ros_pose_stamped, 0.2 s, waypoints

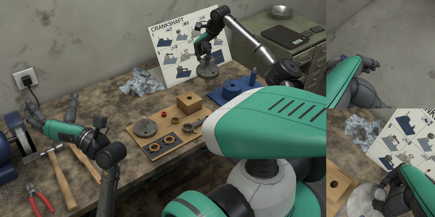R 619 -375 197, -32 9 -94, 95 1 -32, 11, tips 15 30 124, 15 66 125, 7 45 63, -10 43 56, -20 38 54. L 508 302 422, 94 -31 16, -29 -95 -11, 96, tips 15 12 123, 21 -106 124, 4 -106 125, -13 -107 122, -28 -104 102. Base. Camera -171 461 938, 60 -46 -66, -63 -77 -3
right_pose: {position: {x: 0.6190, y: -0.3746, z: 0.1968}, orientation: {x: -0.700, y: -0.693, z: 0.082, w: 0.148}}
right_gripper: {position: 0.0110}
right_thumb: {thumb_x: 0.0147, thumb_y: 0.0297, thumb_z: 0.1241}
right_index: {index_x: 0.0150, index_y: 0.0662, index_z: 0.1250}
right_middle: {middle_x: 0.0067, middle_y: 0.0450, middle_z: 0.0629}
right_ring: {ring_x: -0.0097, ring_y: 0.0430, ring_z: 0.0560}
right_little: {little_x: -0.0202, little_y: 0.0382, little_z: 0.0535}
left_pose: {position: {x: 0.5081, y: 0.3023, z: 0.4221}, orientation: {x: 0.632, y: -0.137, z: 0.759, w: 0.078}}
left_gripper: {position: 0.0960}
left_thumb: {thumb_x: 0.0150, thumb_y: 0.0120, thumb_z: 0.1231}
left_index: {index_x: 0.0211, index_y: -0.1057, index_z: 0.1242}
left_middle: {middle_x: 0.0040, middle_y: -0.1062, middle_z: 0.1253}
left_ring: {ring_x: -0.0126, ring_y: -0.1069, ring_z: 0.1215}
left_little: {little_x: -0.0281, little_y: -0.1044, little_z: 0.1022}
base: {forward: 0.0000, left: 0.0000, turn_left: 0.000}

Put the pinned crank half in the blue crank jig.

right_pose: {position: {x: 0.6164, y: -0.3934, z: 0.2018}, orientation: {x: -0.758, y: -0.629, z: 0.072, w: 0.156}}
right_gripper: {position: 0.0000}
right_thumb: {thumb_x: 0.0181, thumb_y: 0.0589, thumb_z: 0.1121}
right_index: {index_x: 0.0204, index_y: 0.0368, index_z: 0.1128}
right_middle: {middle_x: 0.0067, middle_y: 0.0443, middle_z: 0.0626}
right_ring: {ring_x: -0.0099, ring_y: 0.0431, ring_z: 0.0556}
right_little: {little_x: -0.0195, little_y: 0.0382, little_z: 0.0539}
left_pose: {position: {x: 0.5065, y: 0.3037, z: 0.4225}, orientation: {x: 0.631, y: -0.136, z: 0.760, w: 0.078}}
base: {forward: 0.0000, left: 0.0001, turn_left: 0.000}
